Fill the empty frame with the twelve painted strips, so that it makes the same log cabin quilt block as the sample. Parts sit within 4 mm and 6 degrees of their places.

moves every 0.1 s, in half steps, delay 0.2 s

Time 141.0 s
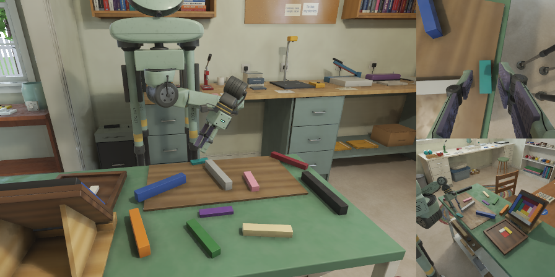C521 R494591460450585482466500594040e527577554

R492540498506498483500
R493536500505500485500
R495526499504500488480
R496512498
R497504499
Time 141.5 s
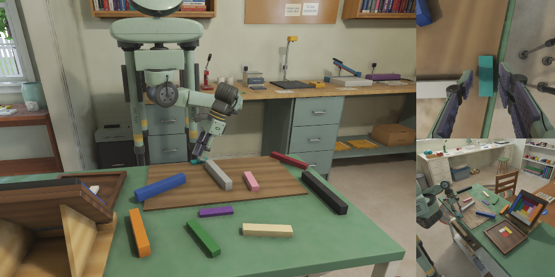C521 R492600460462591486465500594040e528576552

hold
hold
hold
R500482500
R500464500500500500494
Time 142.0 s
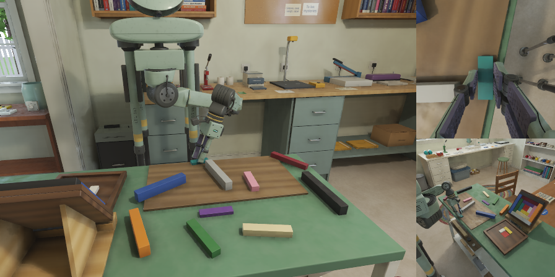C521 R492602460465593487465500594024e528576552

R500450500
R500450500
R500466500
hold
hold
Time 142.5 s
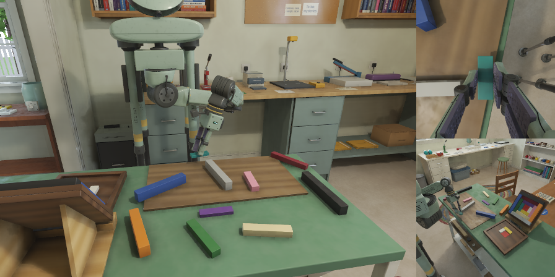C521 R492593460465593487465500594023e530570550

hold
hold
hold
R489490486500494500500
R476480468500488500500
R455478445502480499500
